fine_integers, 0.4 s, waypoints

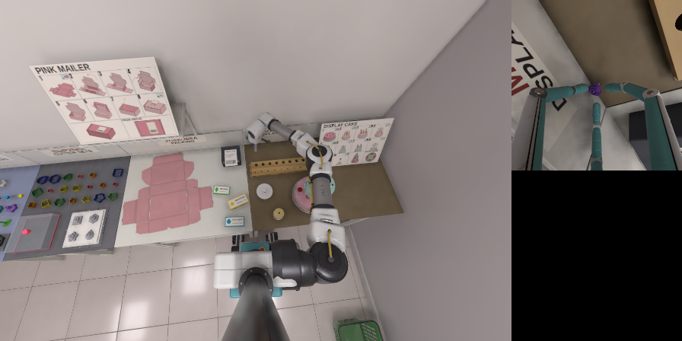R 734 -13 56, 33 3 -94, -55 82 -16, 36, tips 0 -24 200, 21 12 200, -21 12 200. Base. Camera 50 -7 1112, 42 -1 -91, -3 -100 0
73390,-1272,5568,-8492,26792,-1004,3583,0,-2445,19965,2106,1199,19965,-2106,1203,19979,0,0,0

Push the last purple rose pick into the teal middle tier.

74442,-1138,3104,-8498,26796,-1002,3922,0,-2602,19965,2271,1279,19964,-2271,1284,19978,-4,2,0
